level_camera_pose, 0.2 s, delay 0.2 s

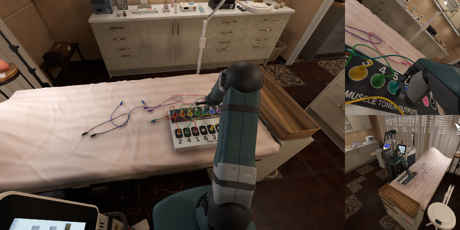R 218 718 676, 0 100 0, 15 0 99, 0, tips 17 37 106, 19 53 108, 7 44 74. Base. Head -12 49. Camera 798, 0 75 66, 100 0 0
R555679419500600500515500599000t500500500i500500500m500500500 B500500500 E500500

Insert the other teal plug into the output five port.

R554682419500600500514500599000t504521484i506477483m500500495
